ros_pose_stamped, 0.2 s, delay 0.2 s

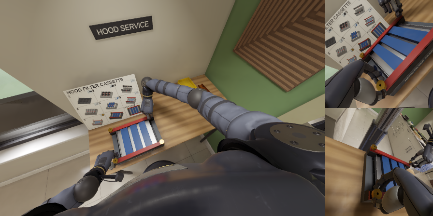R 476 -58 91, 0 0 -100, -93 36 0, 19, tips 15 28 125, 24 62 125, 6 64 125, -10 43 56, -22 42 51. L 260 203 91, 0 0 -100, -98 18 0, 20, tips 15 -29 125, 24 -63 126, 6 -64 125, -10 -43 56, -22 -42 51. Base. Head -18 58. Camera 115 -21 745, 50 -16 -85, -31 -95 0
right_pose: {position: {x: 0.4760, y: -0.0576, z: 0.0910}, orientation: {x: 0.567, y: -0.824, z: 0.001, w: 0.002}}
right_gripper: {position: 0.0195}
right_thumb: {thumb_x: 0.0146, thumb_y: 0.0284, thumb_z: 0.1245}
right_index: {index_x: 0.0237, index_y: 0.0617, index_z: 0.1253}
right_middle: {middle_x: 0.0064, middle_y: 0.0641, middle_z: 0.1249}
right_ring: {ring_x: -0.0098, ring_y: 0.0428, ring_z: 0.0556}
right_little: {little_x: -0.0220, little_y: 0.0419, little_z: 0.0507}
left_pose: {position: {x: 0.2597, y: 0.2033, z: 0.0911}, orientation: {x: -0.639, y: 0.769, z: 0.002, w: 0.000}}
left_gripper: {position: 0.0197}
left_thumb: {thumb_x: 0.0153, thumb_y: -0.0285, thumb_z: 0.1248}
left_index: {index_x: 0.0243, index_y: -0.0626, index_z: 0.1259}
left_middle: {middle_x: 0.0059, middle_y: -0.0639, middle_z: 0.1253}
left_ring: {ring_x: -0.0103, ring_y: -0.0428, ring_z: 0.0558}
left_little: {little_x: -0.0218, little_y: -0.0417, little_z: 0.0509}
base: {forward: 0.0000, left: 0.0000, turn_left: 0.000}
head: {pan: -0.315, tilt: 1.013}

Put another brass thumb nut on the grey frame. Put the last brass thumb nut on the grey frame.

right_pose: {position: {x: 0.4770, y: -0.0579, z: 0.0874}, orientation: {x: 0.531, y: -0.847, z: 0.000, w: 0.002}}
right_gripper: {position: 0.0049}
right_thumb: {thumb_x: 0.0178, thumb_y: 0.0398, thumb_z: 0.1214}
right_index: {index_x: 0.0229, index_y: 0.0554, index_z: 0.1235}
right_middle: {middle_x: 0.0061, middle_y: 0.0602, middle_z: 0.1236}
right_ring: {ring_x: -0.0102, ring_y: 0.0422, ring_z: 0.0560}
right_little: {little_x: -0.0215, little_y: 0.0415, little_z: 0.0510}
left_pose: {position: {x: 0.2609, y: 0.2039, z: 0.0881}, orientation: {x: -0.602, y: 0.799, z: 0.003, w: 0.000}}
left_gripper: {position: 0.0052}
left_thumb: {thumb_x: 0.0166, thumb_y: -0.0415, thumb_z: 0.1217}
left_index: {index_x: 0.0231, index_y: -0.0560, index_z: 0.1238}
left_middle: {middle_x: 0.0062, middle_y: -0.0591, middle_z: 0.1230}
left_ring: {ring_x: -0.0104, ring_y: -0.0431, ring_z: 0.0553}
left_little: {little_x: -0.0210, little_y: -0.0408, little_z: 0.0519}
head: {pan: -0.318, tilt: 1.011}
